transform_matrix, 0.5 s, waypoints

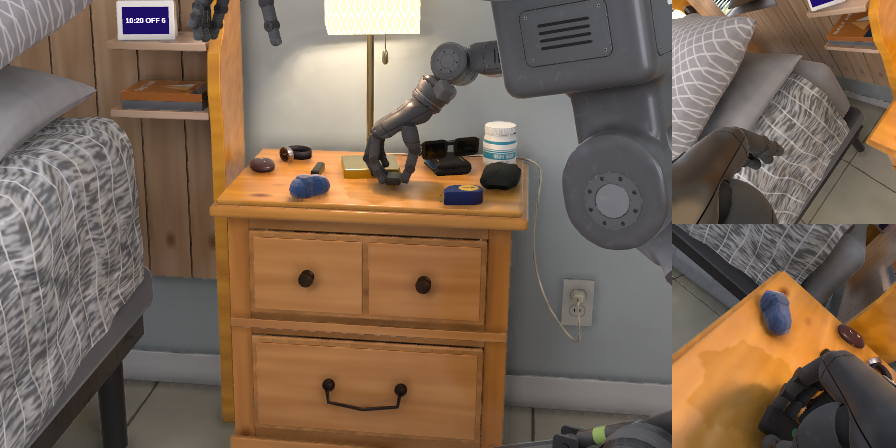R 538 -403 21, -1 0 -100, 89 45 0, 23, tips 16 27 124, 20 66 126, 4 66 125, -13 65 121, -28 62 109. L 599 -58 307, 0 0 -100, -100 0 0, 96, tips 15 12 123, 21 -106 124, 4 -106 125, -13 -107 122, -28 -104 102. Camera -396 1256 549, 51 -80 -31, -84 -53 0
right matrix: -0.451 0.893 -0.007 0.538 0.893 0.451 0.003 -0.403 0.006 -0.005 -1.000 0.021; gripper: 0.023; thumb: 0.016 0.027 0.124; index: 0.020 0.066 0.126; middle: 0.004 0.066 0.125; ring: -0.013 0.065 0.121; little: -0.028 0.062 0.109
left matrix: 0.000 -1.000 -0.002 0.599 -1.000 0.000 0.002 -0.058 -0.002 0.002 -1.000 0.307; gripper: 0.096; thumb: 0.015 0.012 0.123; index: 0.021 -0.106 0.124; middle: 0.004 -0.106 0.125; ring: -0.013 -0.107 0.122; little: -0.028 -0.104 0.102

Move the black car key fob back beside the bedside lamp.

right matrix: -0.450 0.893 -0.001 0.538 0.893 0.450 -0.001 -0.403 -0.001 -0.002 -1.000 0.015; gripper: 0.009; thumb: 0.014 0.041 0.120; index: 0.021 0.058 0.123; middle: 0.004 0.062 0.124; ring: -0.012 0.062 0.121
left matrix: 0.000 -1.000 -0.001 0.599 -1.000 0.000 0.001 -0.058 -0.001 0.001 -1.000 0.307
